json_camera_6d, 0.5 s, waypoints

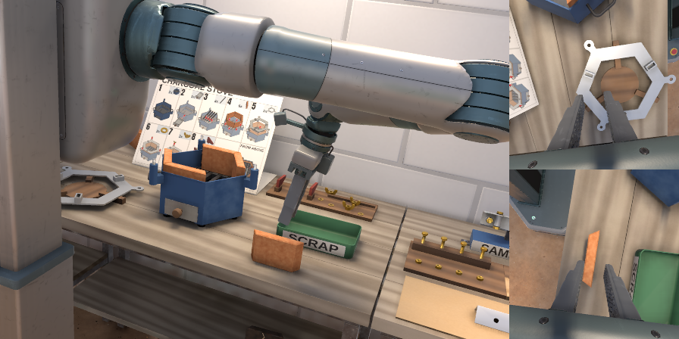R 71 96 1092, -30 87 40, 35 -29 89, 32. L -381 -126 1367, -11 93 35, -38 29 -88, 32. Base. Camera 589, 11 -93 -35
{"right": {"position": [0.071, 0.096, 1.092], "rotation": [-0.888, -0.404, 0.218, 0.352, -0.294, 0.889], "gripper": 0.032}, "left": {"position": [-0.381, -0.126, 1.367], "rotation": [0.920, 0.226, -0.319, -0.376, 0.290, -0.880], "gripper": 0.032}, "base": [0.000, 0.000, 0.000]}

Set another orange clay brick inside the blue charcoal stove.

{"right": {"position": [0.075, 0.102, 1.086], "rotation": [-0.887, -0.407, 0.217, 0.352, -0.292, 0.889], "gripper": 0.032}, "left": {"position": [-0.381, -0.125, 1.367], "rotation": [0.920, 0.227, -0.319, -0.376, 0.289, -0.880], "gripper": 0.032}, "base": [0.000, 0.000, 0.000]}
